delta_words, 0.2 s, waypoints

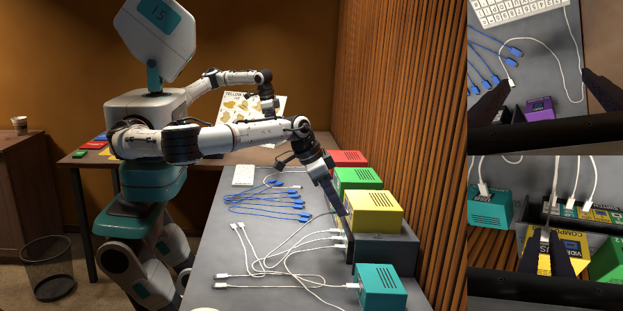R 279 468 877, 49 87 -5, 9 1 100, 16. L 171 451 1517, 21 98 -4, 19 0 98, 128. Base. Camera 634, -1 33 94, 100 2 0

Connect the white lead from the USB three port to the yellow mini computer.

R right 16 up 3 near 2 tipright 2 close 16 L right 2 down 1 tipaway 0 B500500500
